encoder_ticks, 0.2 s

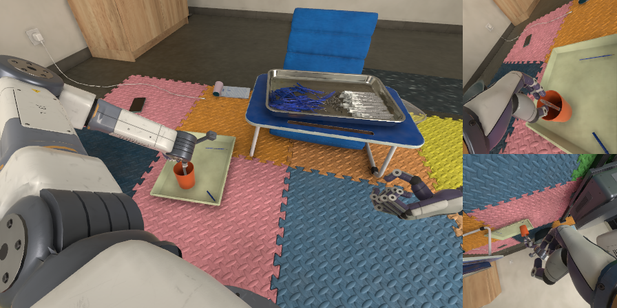R joints 51 23 -41 77 -71 85 -19, 571 4 322, 18 98 0, -70 12 -71, 11, tips 17 28 107, 17 66 108, 6 43 74, -10 40 66, -22 39 60. L joints -51 97 10 116 33 -72 130, 380 545 144, 4 7 -100, -27 -96 -7, 19, tips 16 -30 124, 23 -64 125, 6 -65 125, -10 -40 66, -21 -39 60. Torso joints 22. Base. Head 42 46. Camera 110 54 735, 51 47 -72, 67 -74 0
2625,2314,1578,2921,1237,3017,1836,11,17,28,107,17,66,108,6,43,74,-10,40,66,-22,39,60,1465,3153,2163,3363,2421,1232,3531,19,16,-30,124,23,-64,125,6,-65,125,-10,-40,66,-21,-39,60,22,0,0,2048,2529,2571

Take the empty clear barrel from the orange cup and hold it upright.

2625,2314,1578,2921,1237,3017,1836,11,17,28,107,17,65,108,6,44,75,-10,40,66,-21,39,60,1410,3191,2176,3349,2421,1260,3578,12,16,-36,122,23,-61,124,6,-62,123,-10,-40,65,-21,-39,59,22,0,0,2048,2528,2571
